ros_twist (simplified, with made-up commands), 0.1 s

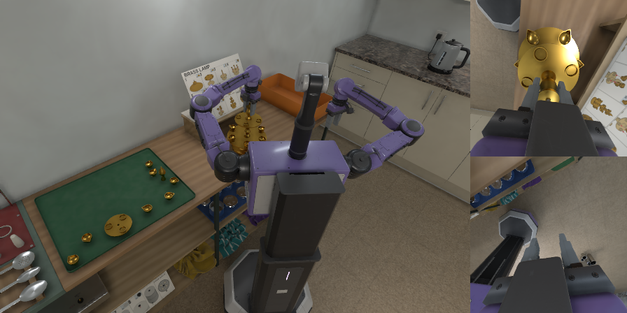R 456 -308 1030, 0 0 -100, 42 -91 0, 42. L 559 109 1041, 0 0 -100, 72 69 1, 35. Base. Camera -675 296 1832, 74 -8 -67, -7 -100 4

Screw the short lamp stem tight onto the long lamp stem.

right_twist: {linear: {x: 0.000, y: 0.000, z: 0.000}, angular: {x: 0.00, y: 0.00, z: 0.00}}
right_gripper: {position: 0.042}
left_twist: {linear: {x: 0.000, y: 0.000, z: 0.000}, angular: {x: 0.00, y: -0.01, z: -0.56}}
left_gripper: {position: 0.029}
cmd_vel: {linear: {x: 0.000, y: 0.000}, angular: {z: 0.00}}
